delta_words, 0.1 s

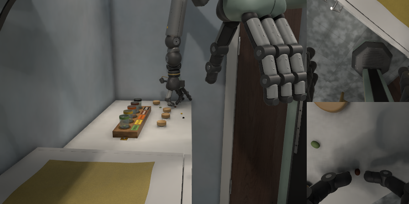R 102 349 1306, 4 100 4, 66 -5 75, 17, tips 0 -18 129, 23 100 132, 0 16 131, -23 102 129. L 129 70 391, 0 100 0, -41 0 91, 126, tips 0 76 145, 23 -74 147, 0 -74 147, -23 -74 147. Base. Camera 360, 0 25 97, 100 2 0

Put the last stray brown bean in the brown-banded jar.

R down 9 ccw 3 open 1t500500500i500503497m500500500r500501500 L right 0 tipaway 0 B500500500
